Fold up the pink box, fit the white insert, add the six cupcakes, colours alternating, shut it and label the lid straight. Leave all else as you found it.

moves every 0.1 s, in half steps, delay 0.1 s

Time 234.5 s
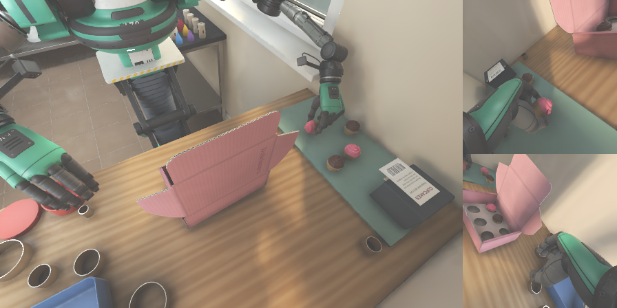C554 R427585299512599493587486452040t515519624i521574626m504574625r487575622l472577609e330571347 L563624373480597490483506598022t515479624i515428625m506456567r490458559l478460553e534567475

L497508510503478527500
L499514506503486515500e501498498
L499520502501494507500
L500514500
hold
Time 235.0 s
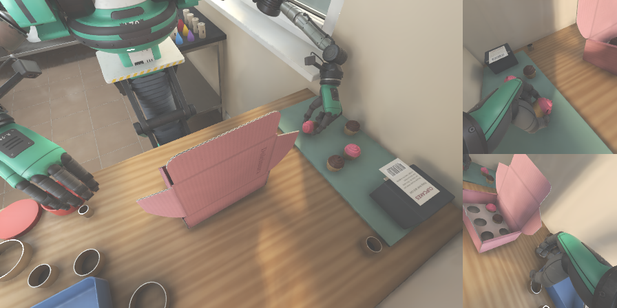C554 R427585299512599493587486452040t515519624i521574626m504574625r487575622l472577609e330571348 L562627374463592487467500594022t515479624i515428625m506456567r490458559l478460553e533567476

hold
hold
L499502502
L500504500
L500504500
hold
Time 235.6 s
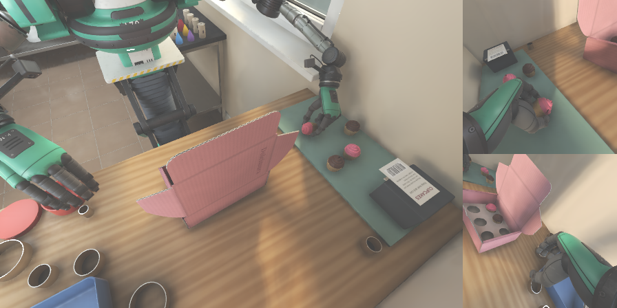C554 R427585299512599493587486452040t515519624i521574626m504574625r487575622l472577609e330571347 L562628374463592487467500594022t515479624i515428625m506456567r490458559l478460553e533568475

hold
Lt500497500i501503500
Lt500501500i500500501
Li500499500
Lt500502500i500498500
Lt500502500i500498499
Lt500503500i500497500
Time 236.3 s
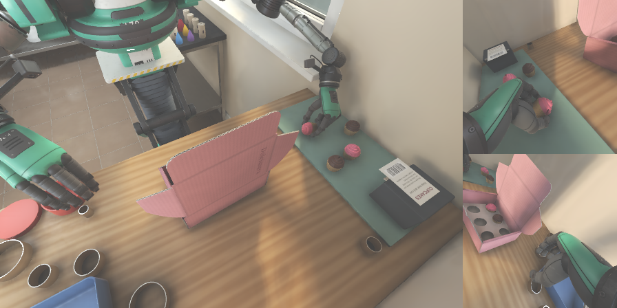C554 R427585299512599493587486452040t515519624i521574626m504574625r487575622l472577609e330571347 L562629374463592487467500594024t515480624i515426626m506456567r490458559l478460553e533568475

Lt500508500i500492500m500500503r500500502l500500502
Lm500500505r500501504l501501504
Lm500500505r500501505
Lm500500504r500502503l501501503
Lr500500502l500500502
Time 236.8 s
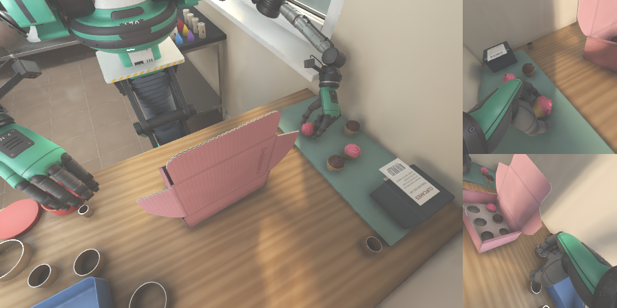C554 R427585299512599493587486452040t515519624i521574626m504574625r487575622l472577609e330571347 L562629374463592487467500594036t515488624i515418625m506456571r490459563l479461557e533568475

Lr500500502l500500502
Lm500500501
hold
L502492501
L508480502
L511468504
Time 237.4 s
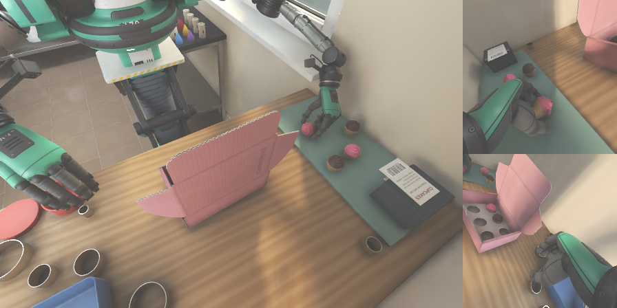C554 R427585299512599493587486452040t515519624i521574626m504574625r487575622l472577609e330571347 L562628374463592487467500594037t515489624i515418625m506457574r490460566l478461559e533568475

L513466505
L511472504
hold
hold
hold
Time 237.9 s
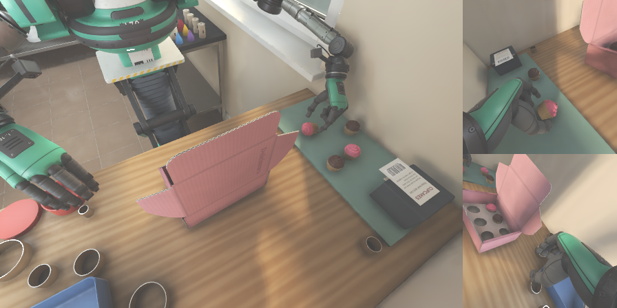C554 R427585299512599493587486452040t515519624i521574626m504574625r487575622l472577609e330571348 L565622375463592487467500594037t515489624i515418625m506457574r490460566l478461559e534565476

hold
L492500498505500482500
L485500494512500466500
L481498494517500457500
L479500493517500457500
L481502494515500458500
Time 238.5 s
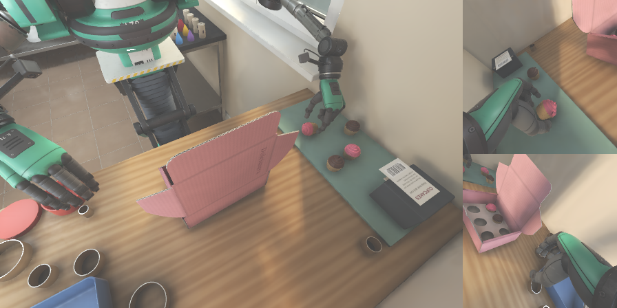C554 R427585299512599493587486452040t515519624i521574626m504574625r487575622l472577609e330571347 L563622374481598494467499594037t515489624i515418625m506457574r490460566l478461559e534562478

L483504493515498458500
L483502493516498456500
L482502492516500456500
L482502492516500456500
L482504495517498457500
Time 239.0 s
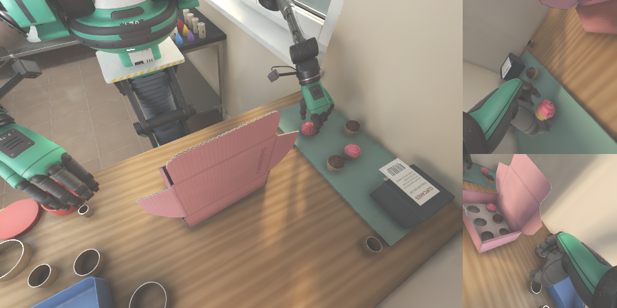C554 R427585299512599493587486452040t515519624i521574626m504574625r487575622l472577609e330571347 L559623373520598508466499594037t515489624i515418625m506457574r490460566l478461559e534563476

L483504493516498459500
L483506493516500459500
L483506493516500456500
L482506495516500456500
L484506496515498458500
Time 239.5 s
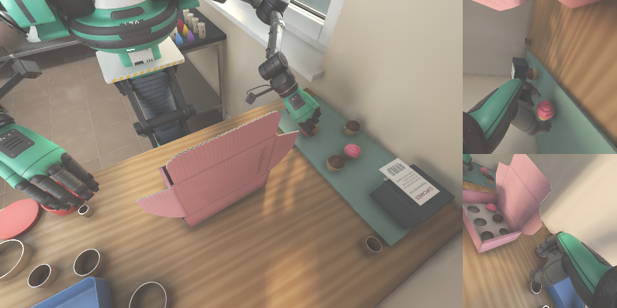C554 R427585299512599493587486452040t515519624i521574626m504574625r487575622l472577609e330571347 L556624372555581521466499594037t515489624i515418625m506457574r490460566l478461559e533572469

L489508496514498462500
L500514500510500474500
L513518505506500485500
L522520510
L522518510
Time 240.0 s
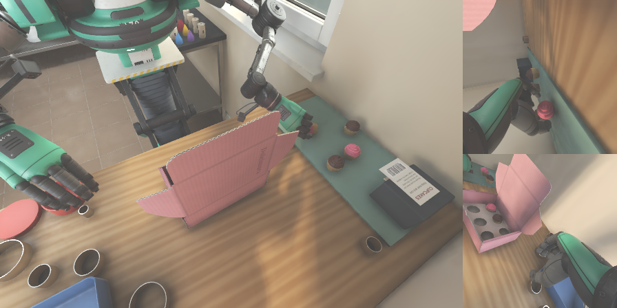C554 R427585298512599493587486452040t515519624i521574626m504574625r487575622l472577609e330571347 L556626372574561528465500594037t515489624i515418625m506457574r490460566l478461559e530580463

L515512506
hold
hold
L500498500
Lt500497500i500503500
L503498502t500491500i500508500
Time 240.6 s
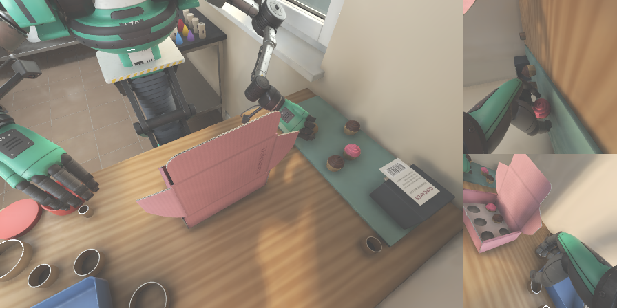C554 R427585299512599493587486452040t515519624i521574626m504574625r487575622l472577609e330571348 L559628373575560528465500594037t515489624i515418625m506457574r490460566l478461559e530579464

L505500503t500488500i500512500
L505500503t500498500i500503500
L505500503t501496500i501505499m500500497r500500498l501500498
L505500503r500500497
L505500503t501493499i501505499m500500497l501500497
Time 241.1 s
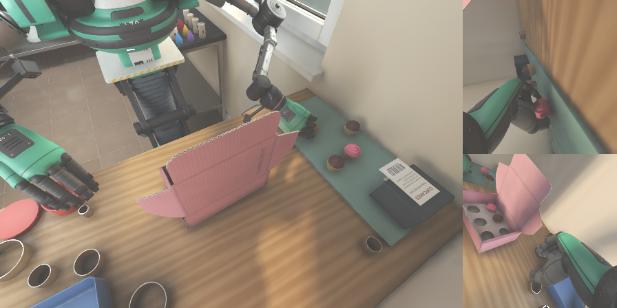C554 R427585299512599493587486452040t515519624i521574626m504574625r487575622l472577609e330571348 L560628373575560528465500594027t515483624i515425625m506456573r490460565l479461558e530579465

L503500502m500500497r500500497
Lm500500497r500500497l500500498
Li500505500m500500497r500500497l500499498
Lm500500497r500499498
hold
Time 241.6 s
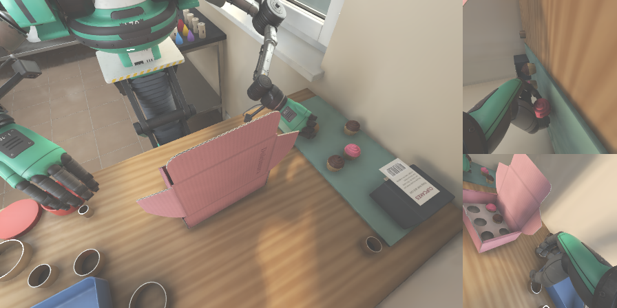C554 R427585299512599493587486452040t515519624i521574626m504574625r487575622l472577609e330571347 L561628374575560528465500594025t515481624i515425625m506456568r490460561l479460555e530579465

hold
L500482500e507486499
L500462500t500494500i500507499r500499499l500500499
L500450500
L495450497498498503500
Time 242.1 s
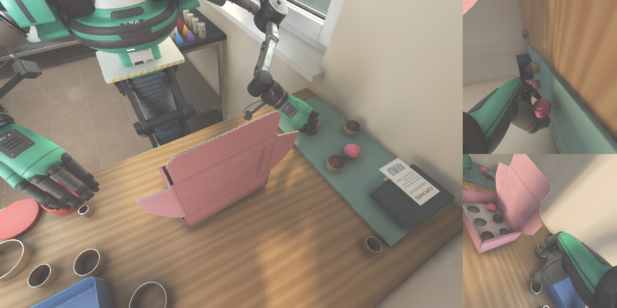C554 R427585299512599493587486452040t515519624i521574626m504574625r487575622l472577609e330571347 L561624374575560528465500594024t515481624i515426625m506456566r490459560l478460554e532576465

L481452485491492509500
L466456472481484514500
L447462459476480519500
L437466453475480520500
L432472450475480520500
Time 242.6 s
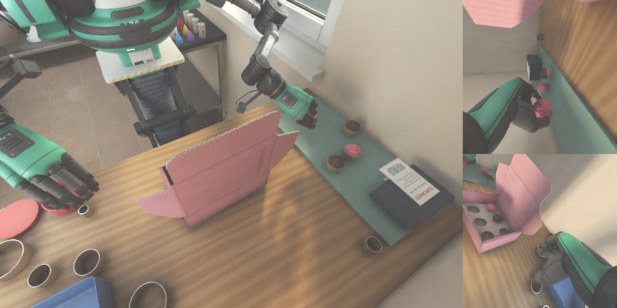C554 R427585299512599493587486452040t515519624i521574626m504574625r487575622l472577609e330571347 L552613367564572527454508588024t515480625i514427625m506456566r490458559l478460554e531577460

L431474447476480519500
L431476447476480519500e476528432
L430480449476480519500e475524433
L432482450478480520500e470522435
L433482448476482519500
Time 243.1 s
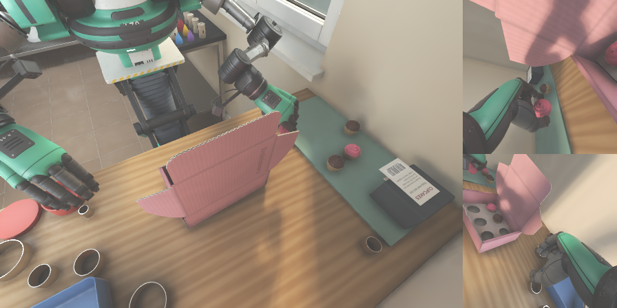C554 R427585299512599493587486452040t515519624i521574626m504574625r487575622l472577609e330571347 L533607353546587519437517576023t515480625i514427625m506456566r490458559l478460554e526585444

L430482449475482520500
L430486449475480520500
L430490449475478520500
L430496449473478519500
L430500449473480519500
